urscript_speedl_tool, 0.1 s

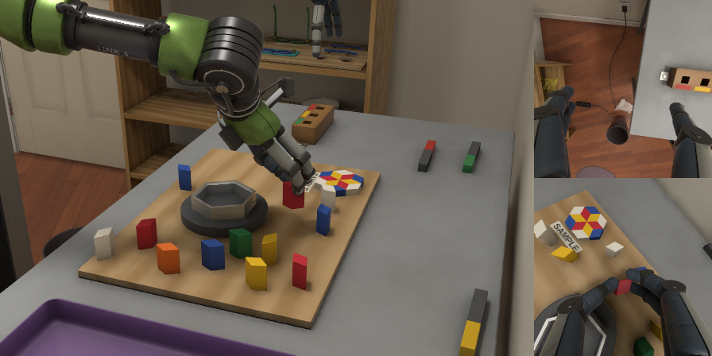R 40 408 848, 55 83 12, 54 -24 -81, 11, tips 0 -14 145, 12 12 146, -12 15 147. L 131 345 1429, 9 99 4, -34 7 -94, 126, tips 0 75 145, 12 -74 147, -12 -74 147. Camera 491, 0 43 90, 100 0 0

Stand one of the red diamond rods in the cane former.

speedl(in_tool([-0.061, -0.114, -0.164, -0.11, -0.05, 0.12]), a=5) # right
rq_move(241) # right
set_thumb([0.000, 0.000, 0.000]) # right
set_index([0.000, 0.000, 0.000]) # right
set_middle([0.000, 0.000, 0.000]) # right
speedl(in_tool([0.000, 0.000, 0.000, 0.00, 0.00, 0.00]), a=5) # left
rq_move(0) # left
set_thumb([0.000, 0.000, 0.000]) # left
set_index([0.000, 0.000, 0.000]) # left
set_middle([0.000, 0.000, 0.000]) # left
